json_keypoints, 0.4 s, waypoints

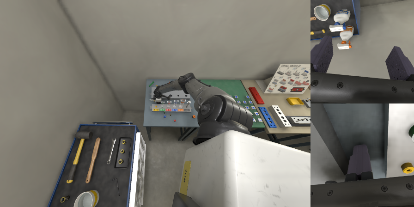R 333 -600 14, 0 0 -100, -31 95 0, 0. L 337 487 673, 0 0 -100, 0 100 0, 94. Base. Head -71 60. Camera 182 -64 918, 16 -48 -86, -95 -32 0
{"right": {"points": [332.2, -599.2, 134.3, 335.7, -609.2, 14.4, 329.5, -590.2, 14.3]}, "left": {"points": [337.5, 486.8, 793.2, 337.4, 543.7, 673.1, 337.4, 429.7, 673.2]}, "base": [0.0, 0.0, 0.000], "head": [-1.241, 1.040]}

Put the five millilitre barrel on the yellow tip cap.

{"right": {"points": [333.8, -610.6, 134.2, 337.5, -620.7, 14.3, 331.1, -601.4, 14.2]}, "left": {"points": [337.6, 486.9, 793.1, 337.5, 543.9, 673.0, 337.5, 429.9, 673.1]}, "head": [-1.239, 1.040]}
